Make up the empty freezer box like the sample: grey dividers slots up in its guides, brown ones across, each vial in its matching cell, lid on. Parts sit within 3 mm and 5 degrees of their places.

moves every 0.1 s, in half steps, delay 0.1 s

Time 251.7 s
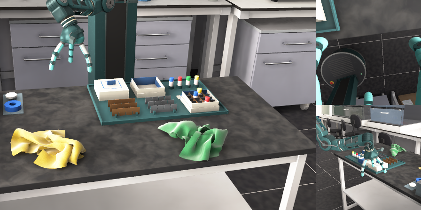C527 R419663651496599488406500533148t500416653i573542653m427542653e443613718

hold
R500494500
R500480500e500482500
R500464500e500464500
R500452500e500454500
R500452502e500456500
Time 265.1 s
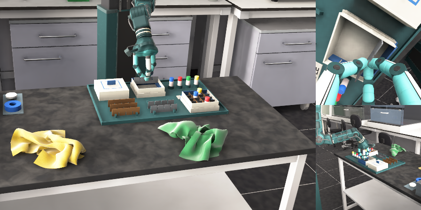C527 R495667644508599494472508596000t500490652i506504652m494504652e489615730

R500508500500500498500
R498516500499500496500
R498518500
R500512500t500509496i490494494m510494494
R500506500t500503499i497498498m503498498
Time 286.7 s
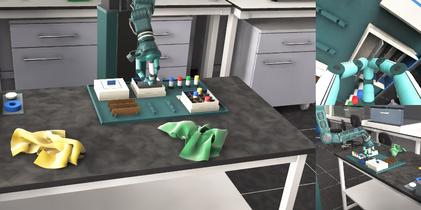C527 R499667632512599498471505596000t500490653i507504651m493504652e488614716

R500500500
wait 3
R500506500
R500510500
R500514502498500498500
R500512502
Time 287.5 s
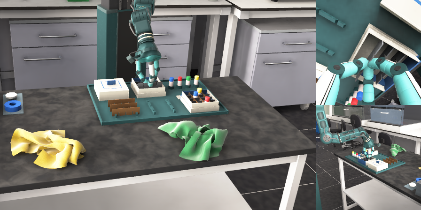C527 R499668632512599498471506596000t500490653i507504651m493504652e488614717

R500510500500500500500
R500508500t500508495i491495494m509495494
Rt500503498i497498498m503498498
Rt500499500i501500500m499500500
Rt500499500i501501500m499501500
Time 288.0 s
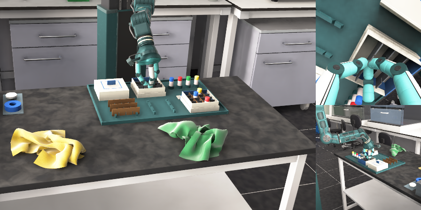C527 R499671632512599497471506596001t500489652i507504652m493504652e488614717

Rt500499500i502501500m498501500
Rt500498500i502501500m498501500
Rt500497500i503502500m497502500
hold
Rt500499500m497501500
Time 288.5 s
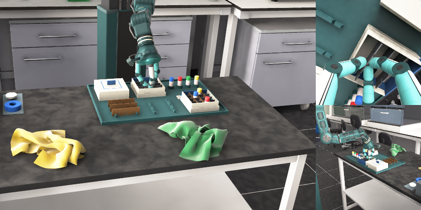C527 R499670632512599497471506596007t500486653i509505652m491505652e488614717

Ri502501500
Ri501501501
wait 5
R500496500
R500478500
R497460496i501501500m499501501
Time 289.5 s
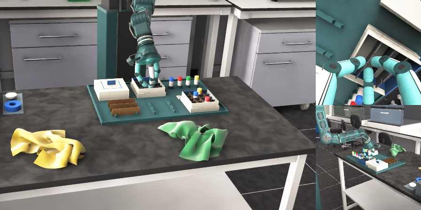C527 R499669632512599497471506596012t500485653i512507653m488507652e488614717

R486454481499500504500
R469460461498500511500
R453474440500500518500
R444490428499500523500
R438498419499500523500
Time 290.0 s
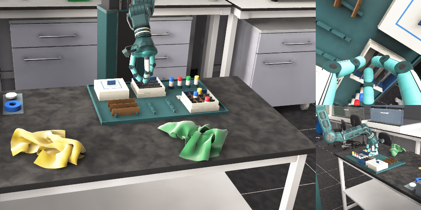C527 R491661623503600497471504595013t500485653i513508653m487507653e488613709

R436502419497500523500
R439502423497500523500
R445506432497500523500
R461516451497500515500
R481528475498500509500
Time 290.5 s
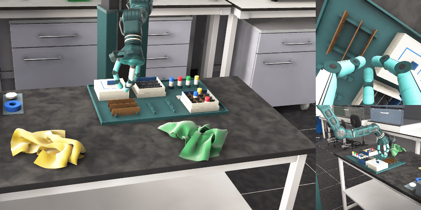C527 R475662603483598495470500595013t500485653i513508653m487507653e485607689

R494522493
R500508500
hold
hold
R500522500
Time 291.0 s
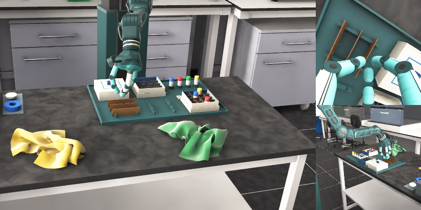C527 R474665602481598494470500595013t500485653i513508653m487507653e485606688

R500540500t500504500i497498500m503498500
R500538500t500506500i495497500m505497500
R500520500t500506500
R500508500t500506499i495497499m506497499
Rt500503498i497498498m504498498
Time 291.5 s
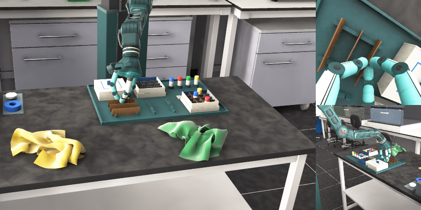C527 R474672602481598494470500595004t500490653i509505653m491505653e485606687

Rt500507496i492495495m508495495
Rt500511494i488493492m513493492
Rt500512493i487493492m513492491
Ri489493493m512493492
R500496500
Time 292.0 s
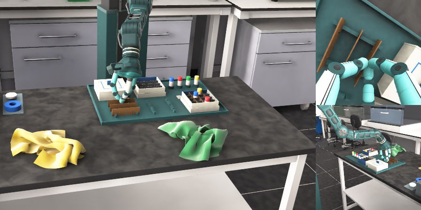C527 R474672602481598494470500595000t500490652i507504651m493504652e485606688

R500478500t500511494i490494494m511493493
R500456502
R504442507500494500500
R507440515502482500500
R515458532502458500500
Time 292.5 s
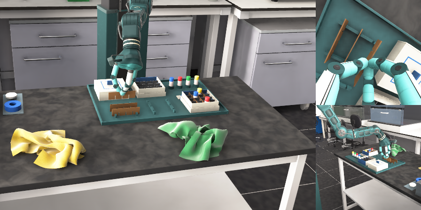C527 R474663603482598493467500595000t500490652i507504651m493504652e485607689

R522480546500436500500t500512494i491493494m510493493
R524498558500424500500i491493494m510492493
R527500560500420500500i491493494m510492493
R526502558502420498500i491492494m510492493
R526502558502422498500i491492494m510492493
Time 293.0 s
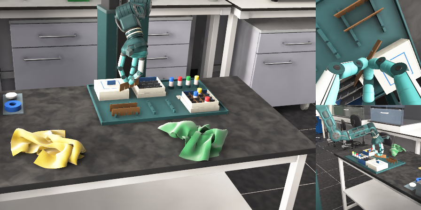C527 R481659617489598483416500555000t500490652i507504651m493504652e484611701

R526500556502422500500i491492494m510492493
R528502557502422500500i491492494m510492493
R526502558502422500500i491492494m509492493
R526504556502424500500i492492494m509492493
R521510543502440500500i492492494m509491493
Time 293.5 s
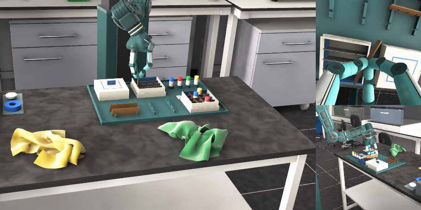C527 R488659630501598480400500496000t500490652i507504651m493504652e484612704

R514520530502458500500i492492494m509491493
R507518515502478500500i492491494m509491493
Ri492491494m509491493
Ri492491494m509491493
Ri492491494m509491493
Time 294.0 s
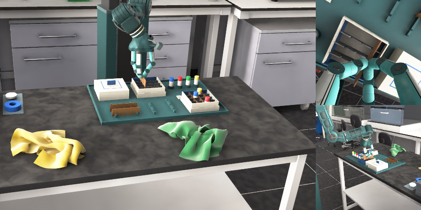C527 R490662636506598481405500470000t500490652i507504651m493504652e484612705

Ri492491494m509491493
R500502500501500496500i492491494m508491493
R498506500503500493500i493491494m508491494
R498512500t500513493i493491494m508491494
R498516500i493491494m508491494
R500518500i493491495m508491494
